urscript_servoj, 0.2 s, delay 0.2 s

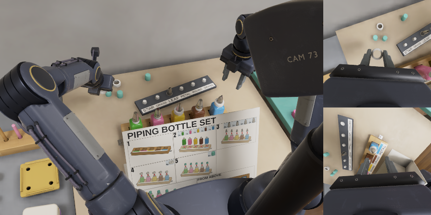R joints -31 30 -39 98 -2 57 57, 467 -227 232, 0 0 -100, -86 -51 0, 47. L joints 19 47 22 90 -49 24 5, 625 197 138, 46 -20 -86, -41 -91 -1, 34. Torso joints 572. Base. Camera -133 235 951, 59 -21 -78, -28 -96 5
servoj([-0.5457, 0.5216, -0.6722, 1.7110, -0.0367, 0.9876, 0.9972]) # right
rq_move(146) # right
servoj([0.3271, 0.8135, 0.3757, 1.5653, -0.8566, 0.4201, 0.0827]) # left
rq_move(175) # left
set_torso([0.572])
set_base([0.000, 0.000, 0.0000])

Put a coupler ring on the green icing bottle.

servoj([0.3830, 0.6570, 0.5158, 1.8474, -0.8234, 0.4076, -0.0697]) # left
rq_move(255) # left
set_base([0.000, 0.000, 0.0002])
